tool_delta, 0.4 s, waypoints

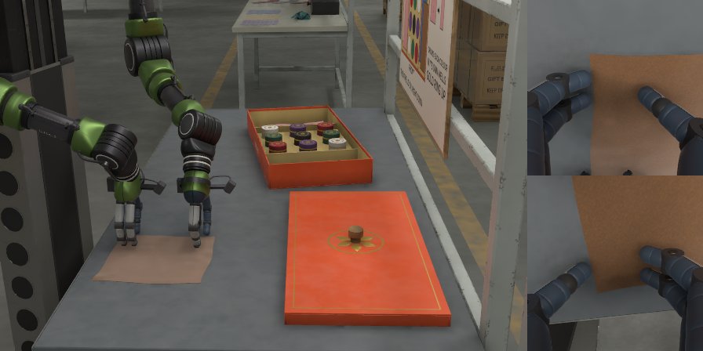R -307 663 1463, 0 100 -1, -10 -1 -100, 44, tips 0 -31 145, 12 30 147, -12 30 147. L -156 662 1449, 0 100 1, -9 1 -100, 43, tips 0 30 146, 12 -30 146, -12 -30 147. Base. Camera 1480, -1 34 94, 100 2 0

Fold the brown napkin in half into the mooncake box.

R499499503500500500499t500500501i500500501m500500500 L499499504500500500501t500501500i500500500m500500500 B500500500
